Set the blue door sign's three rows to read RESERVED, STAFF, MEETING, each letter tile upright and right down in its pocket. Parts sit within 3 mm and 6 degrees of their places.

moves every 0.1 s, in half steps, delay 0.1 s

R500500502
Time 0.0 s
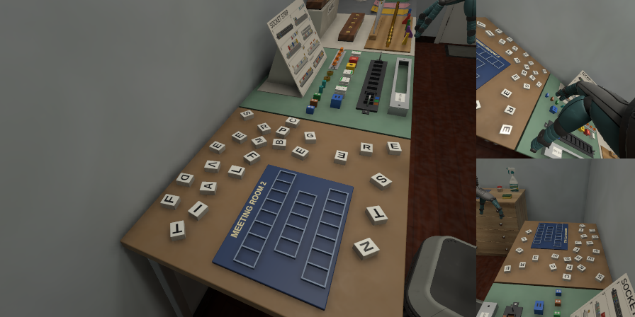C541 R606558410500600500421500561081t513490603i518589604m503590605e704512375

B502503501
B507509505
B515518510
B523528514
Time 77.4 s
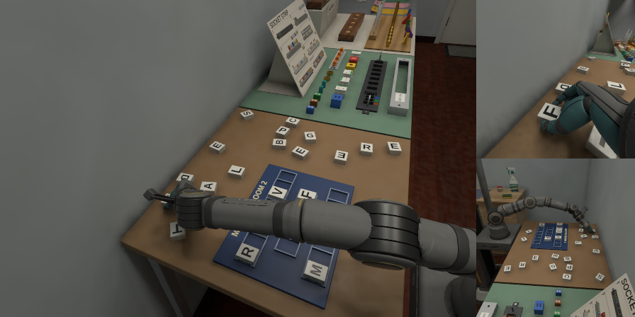C541 R447636371435573521530500595017t513518605i513560605m505536562e544591310

Rt501515496i502485496m500500499
Rt503528490i504472489m500500497
Rt504534486i505467485
Ri505468485m500500497
R500496502t503533486m500500497
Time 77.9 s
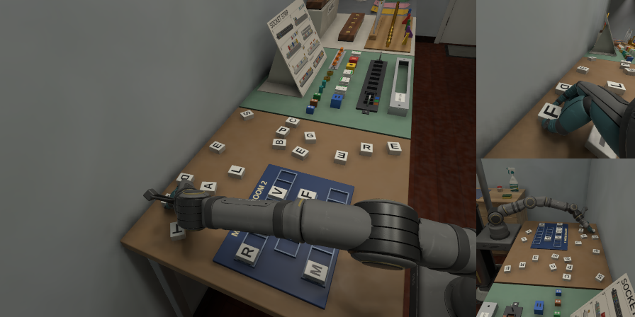C541 R447636371435573521530500595015t513520604i512558605m505537560e544591310

R500486502t503531487i505469486
R502474502t502528489i504471488m500500497
R510462498500504500500t502525491i503474490
R525456494500512500500t502523493i503476492m500500497
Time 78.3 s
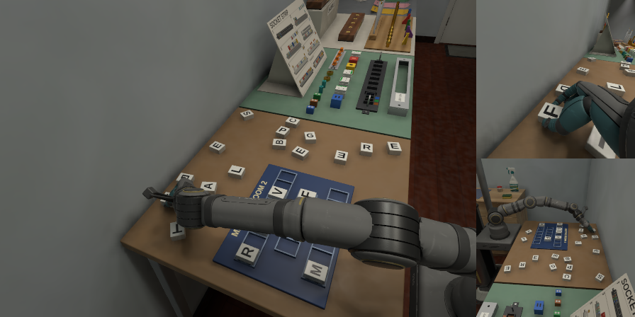C541 R446634371435573521530500595014t513520604i513558605m505537557e544590311

R556460485500530500500t502521493i501478492
R587468476500548500500t505522493i499477492
R612490468500562500500i501477492m500501499
R624508464500566498500t505521494i502479493m500501499
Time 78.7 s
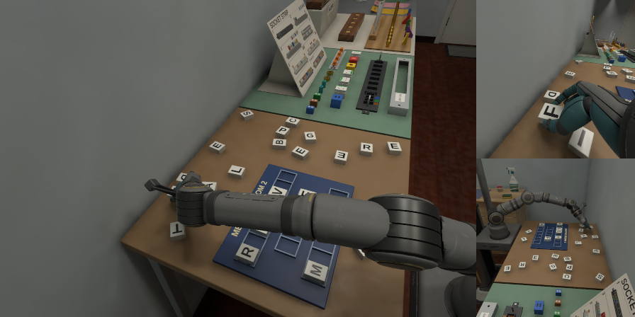C541 R455628369439573530544500590015t511520604i514558605m506537554e547583305

R616522463500562498500
R598522466500552498500
R565516477500536500500
R539512488500520500500t503522493i500477492
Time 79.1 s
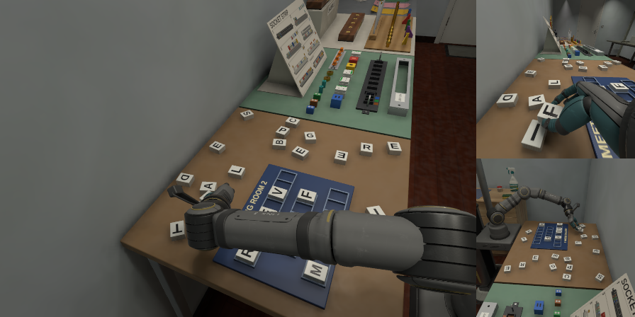C541 R475630363454573550573500568015t513520604i516558605m505538553e550577295

R518516497500510498500t504524492i501476491
R508524499500504498500
R502526500t503523492i503477492
R500522502
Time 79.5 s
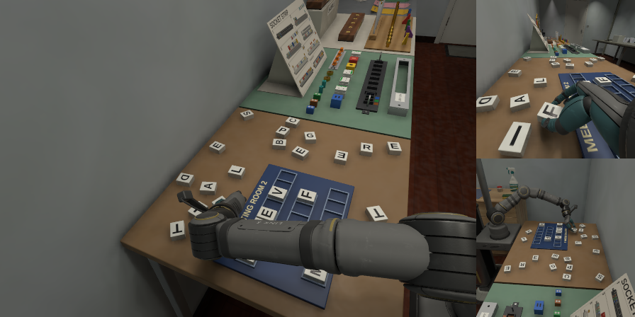C541 R480633362459573554580500561015t514520604i516558605m505538553e550578293

R500516502t503526491i500474490
R500510502t502520494i501480493
Rt501507499i501493499
Rt500499500i501501500
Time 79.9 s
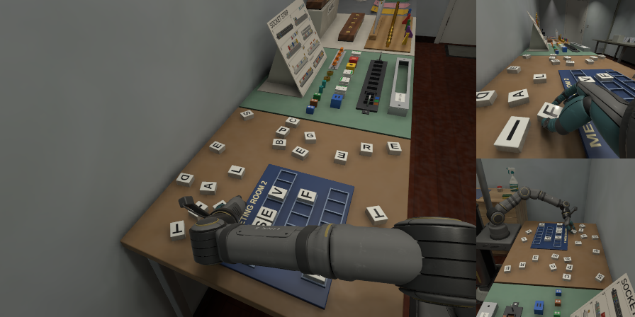C541 R480636362459573554580500561015t514520604i514558605m505538553e550579293

Rt500499500i501501500
Rt500499500i501502500
Rt500498500i501502500
Rt500497500i501503500
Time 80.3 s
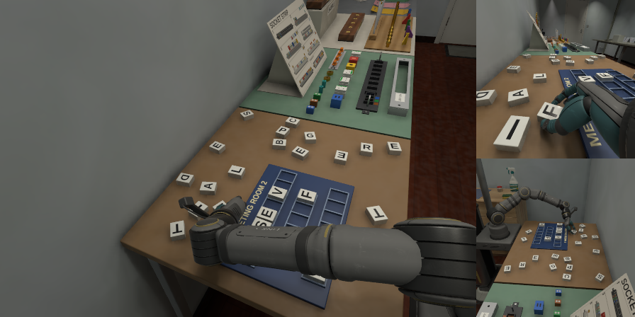C541 R480636361459573554580500561019t514518605i515561606m505538553e550579293

hold
Rt500497500i499501500m500499504
R500498502t499498500i497500500m500500505
R500496502t499499500i497500500m500500505
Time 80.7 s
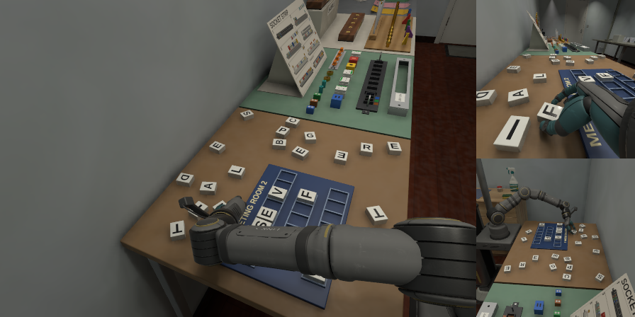C541 R480636361459573554580500561023t514515605i516564606m506537555e550579293

R500488502t499500500m500500505
R500480502m500500504
R502468502m500500503
R502462502m500500502
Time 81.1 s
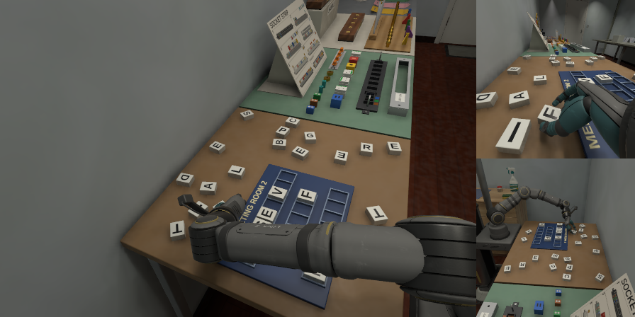C541 R480634362459573554580500561023t513514605i513564605m505537561e550578293

R500464500
R500472500
R500484500
R500492502
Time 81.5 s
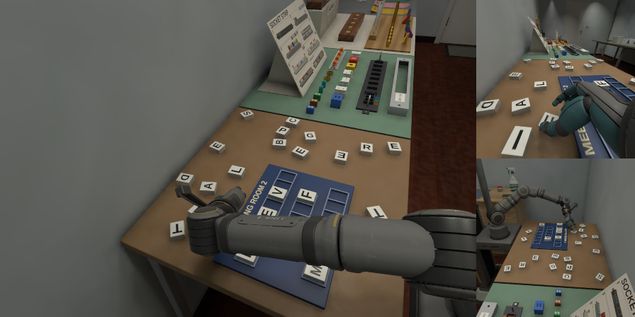C541 R480628361459573554580500561023t513514605i513564605m505537562e551576294

hold
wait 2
Ri500502500m500500501
Rt500494501i500508501m499500510
Rt500486501i502517501m498508527
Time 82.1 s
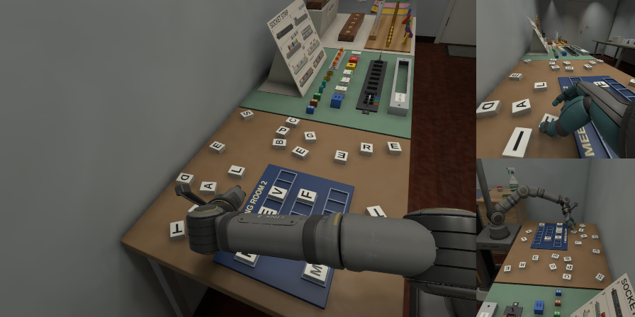C541 R480628362459573554580500561024t513514605i513565606m505537563e551576294

Rt500479499i504519499m498532539
Rt500481498i504517498m499550532
Rm500538517
Rm501523502
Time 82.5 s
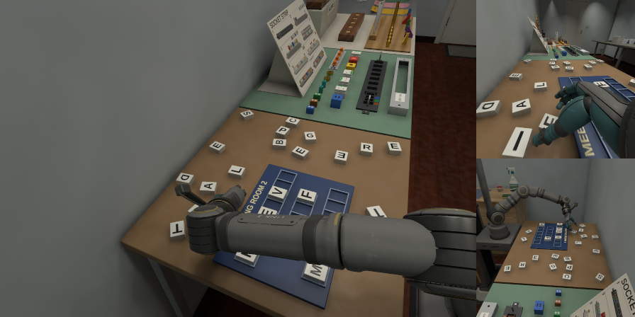C541 R480628362459573554580500561074t513493604i517586605m503573606e551576294

Rm500511499
hold
hold
R500500502498494498500
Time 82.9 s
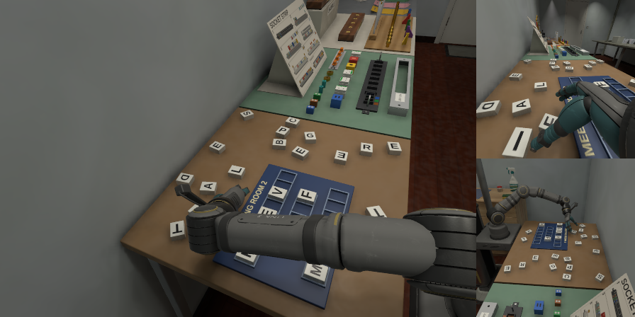C541 R480628362459573554580500561081t513490603i517589604m503589605e551576294

R500500502493484495500t500502501i500494501m500497500e515476508
R503498504488462488500t500508501i500488501m500492500
R503498508480442479500t500511501i500485501m500488500
R504498510477424471500t500511501i501489500m500488500
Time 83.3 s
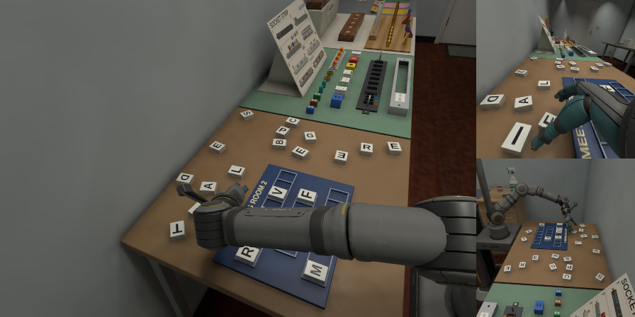C541 R480628362455578545570499571076t513493604i517580605m503584605e554572295

R502500510479416467500t500509500i501496500m500489500
R499500508484412462500t500506499i500497500m500495500
R497500507488412461500t500504498m500497500
R495500507493412459500t500499500i500496500m500497500
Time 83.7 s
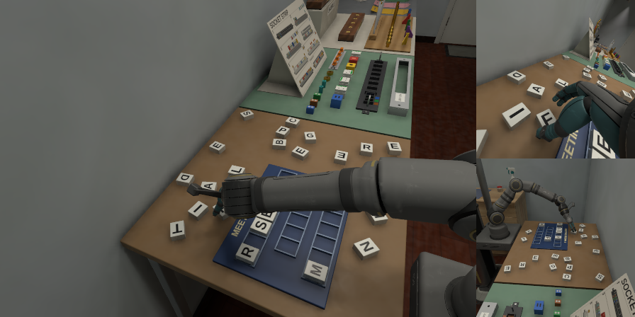C541 R480629362460591512526499597055t513505605i518572605m504573605e562562301

R495498505500412460500t500510500i500490499m500494499
R494500503506414459500t500503500i500499500m500499500
R496500503510416462500t500511499i500496500m500498500
R496502503513426466500t500497499i500506500m500503500
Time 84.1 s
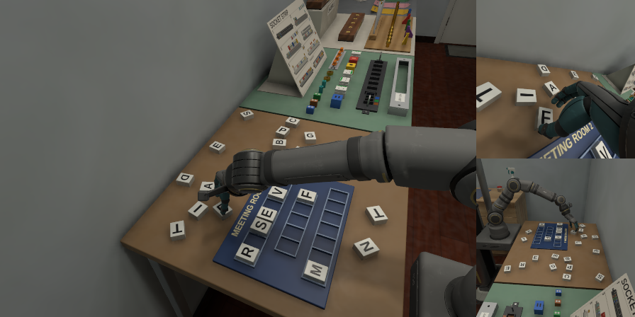C541 R480629362483598496473499596045t513510605i518566605m504569605e566558309

R498502500512438474500t500496500m500502500
R498502498509458482500
R500500500507476491500
R500500500503488495500
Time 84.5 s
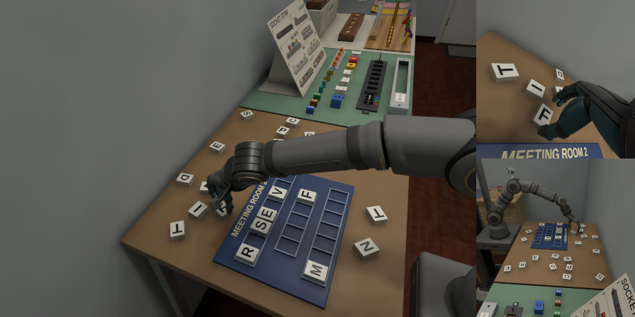C541 R480630362499600499441500581050t513508605i518571605m504571605e567558314

R500500502
hold
hold
hold
R500510502500498500500
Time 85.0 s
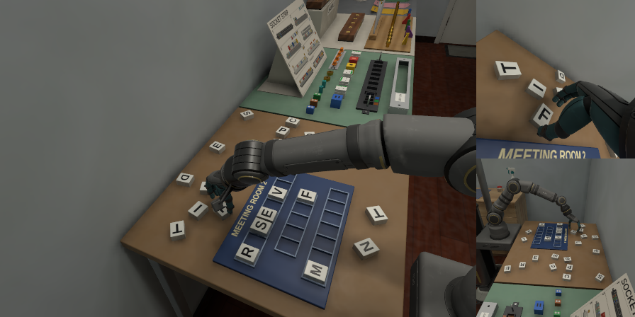C541 R480630362500600500438500579051t513507605i518571605m504571605e568558315

R500522502500496500500
R500530502500494500500
R498528500t500503500i500497500m500497500
R500518500t500509500i500491500m500492500
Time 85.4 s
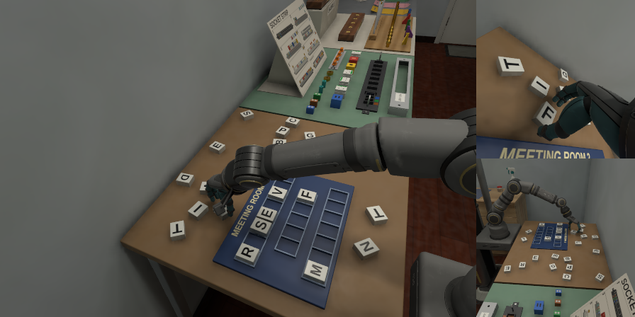C541 R480633362500600501436500577051t513507605i518571605m504571605e567559315

R500510500t500512500i500488500m500488500
Rt500505500i500497500m500499500
Rt501515497i500491499m500496499
Rt502528491i499483496m500492497
Rt503534487i499477493m500488496
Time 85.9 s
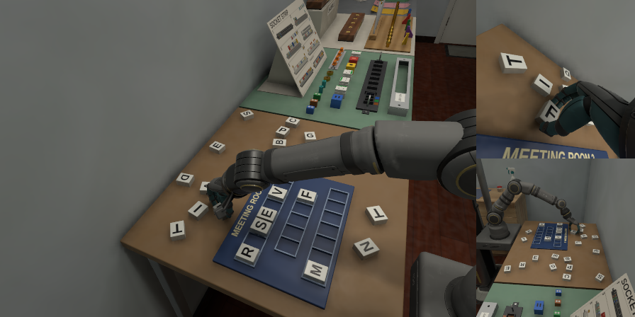C541 R480635362500600501436500577037t513515605i518564605m503565605e566560315

Rt503532488
Rt503533487i500475492m501486496
hold
R500496502t503532488i499476493
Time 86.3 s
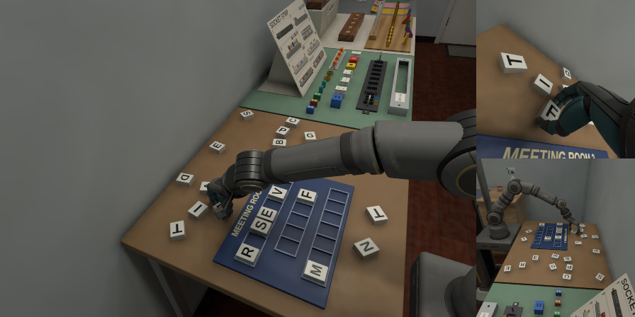C541 R480635362500600500436500577034t513517604i518563605m503564605e566560315

R500486502t503530490i498478494m500487497
R502474502t503529490i499479494m499488497
R510462500500498500500t503528491i500480495m500489497
R526456498500494498500t503526492i500482495m500490497
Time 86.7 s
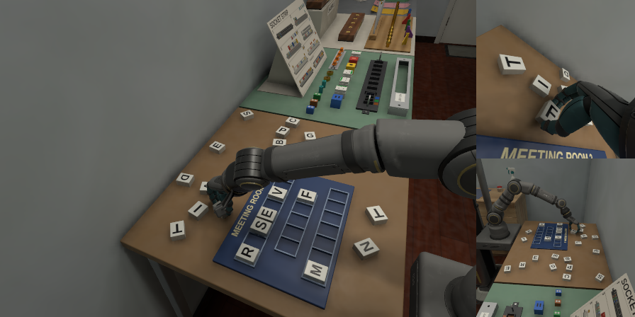C541 R480633362500600500436500577034t513517604i517563605m504563605e567559315

R560458496499484496500t502524493i499483496
R595462497499476494500t502523494m500491498
R623472497501470492500i500484496
R635482495500468490500
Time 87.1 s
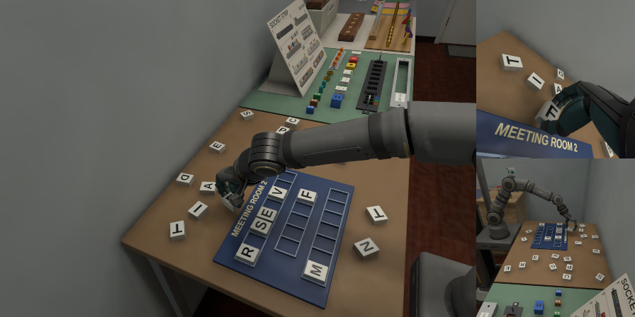C541 R489626362502600500430501572034t513516604i517563605m503563605e576553315

R638492492502466489500
R635500493502466489500t502525493i499484496
R621510495503470491500t502526493i499483496
R599518496501476492500t502527492m500491497
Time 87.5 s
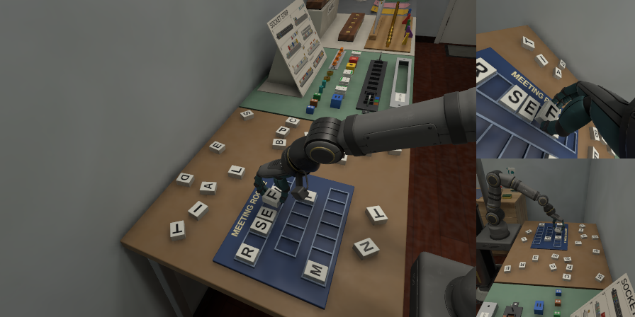C541 R513624360507600503417504556034t513516604i518562605m503563605e595546310

R566524498501484494500i500482495m500490497
R538524500
R516522501500496498500
R504516501
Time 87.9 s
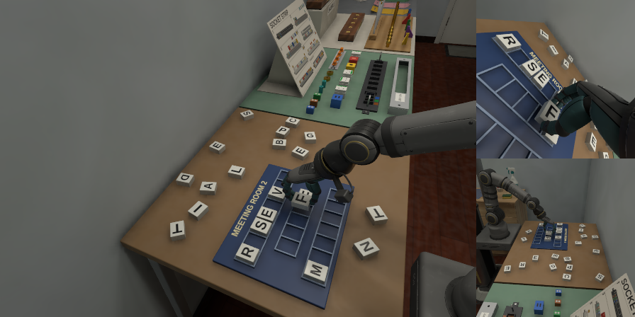C541 R527628359510599505411506546034t513516604i518562605m503563605e603544306

hold
hold
hold
R500506502502498498500
R498514502502496498500
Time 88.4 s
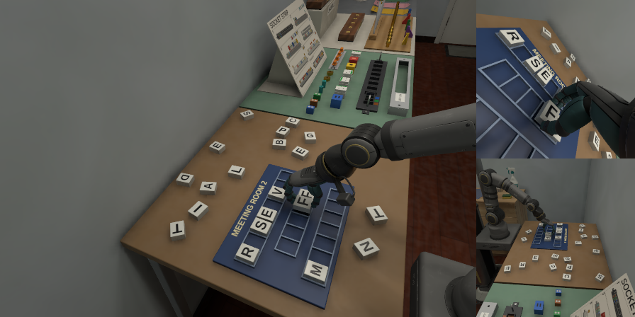C541 R528630359510599505411507545034t513516604i518562605m503563605e603544306

R494514499
R491510497500498502500
R496506499497498509500
R502506502494500513500
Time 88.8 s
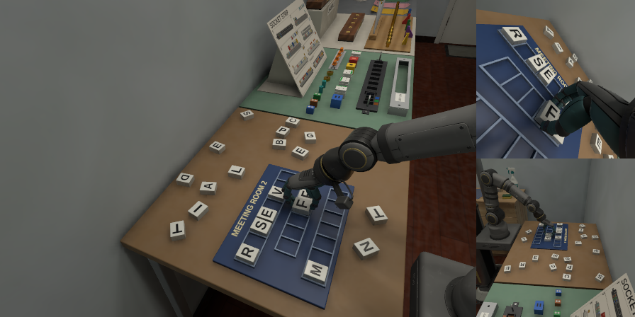C541 R527632359511599506410507544034t513516604i518562605m503563605e602545307

R505510503492500515500
R505512505492500513500
R505514503495500509500
R503514504
